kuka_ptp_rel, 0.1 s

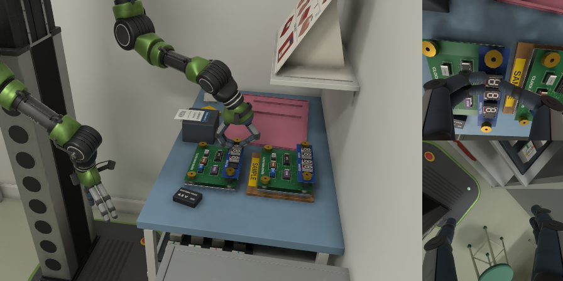R joints 1 -37 91 19 -71 31, 145 -205 722, 26 -13 -96, 70 -65 28, 126, tips 0 -75 146, 12 74 147, -12 74 147. L joints -32 10 76 -25 -52 -139, 525 -15 862, 1 0 -100, 100 -1 1, 18, tips 0 17 127, 12 -17 130, -12 -18 130. Torso joints 766. Base. Camera 600 -1062 1503, -13 85 -51, 99 15 2

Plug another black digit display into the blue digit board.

L: PTP_REL {A1 0.01, A2 -0.17, A3 1.18, A4 0.34, A5 -0.91, A6 -0.55}
L: GRIP(2.6)
L: SET_thumb({thumb_x 0.0, thumb_y 2.4, thumb_z 1.1})
L: SET_index({index_x 0.0, index_y -3.0, index_z 1.2})
L: SET_middle({middle_x 0.0, middle_y -2.5, middle_z 0.3})
